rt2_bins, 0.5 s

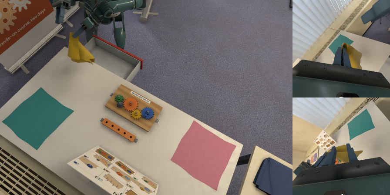R 530 -140 1209, 86 -16 -48, -45 -69 -57, 33. L 613 -55 1189, 40 -79 -46, -78 -3 -62, 3. Base. Camera 1345 231 1955, -42 8 -90, 6 100 6

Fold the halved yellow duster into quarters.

0 111 118 101 95 130 155 173 125 126 141 139 122 131 243 128 128 128
